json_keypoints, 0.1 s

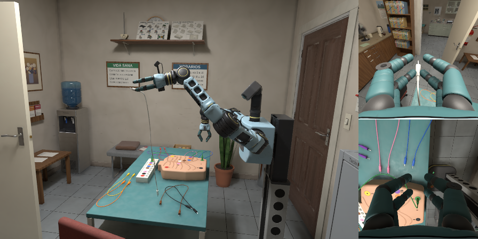R 365 -322 197, 0 -8 -100, -100 0 0, 23, tips 18 -20 131, 19 20 131, -19 20 131, -19 -19 131. L 662 397 638, 94 25 -23, 26 -97 0, 17, tips 19 17 131, 19 -17 131, -19 -11 130, -19 10 130. Base. Camera 300 1440 693, 15 -97 -19, -99 -16 2
{"right": {"points": [365.1, -312.1, 316.9, 386.8, -321.6, 197.3, 343.7, -321.7, 197.2], "thumb": [18.4, -19.8, 130.8], "index": [18.6, 19.5, 131.1], "middle": [-18.6, 19.7, 130.9], "ring": [-18.6, -19.4, 130.9]}, "left": {"points": [548.8, 367.1, 665.3, 666.7, 378.8, 638.4, 657.2, 414.9, 638.2], "thumb": [18.6, 16.6, 130.7], "index": [18.6, -16.9, 130.7], "middle": [-18.6, -11.1, 130.0], "ring": [-18.6, 10.4, 130.0]}, "base": [0.0, 0.0, 0.000]}

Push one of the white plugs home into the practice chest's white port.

{"right": {"points": [365.2, -312.1, 316.8, 387.0, -321.7, 197.2, 343.6, -321.8, 197.2], "thumb": [18.4, -20.0, 130.8], "index": [18.6, 19.9, 130.9], "middle": [-18.6, 20.0, 131.0], "ring": [-18.6, -19.8, 130.8]}, "left": {"points": [548.9, 367.1, 665.3, 666.7, 379.0, 638.4, 657.3, 414.6, 638.2], "index": [18.6, -16.9, 130.6], "middle": [-18.6, 5.3, 121.6], "ring": [-18.6, -4.7, 122.3]}}
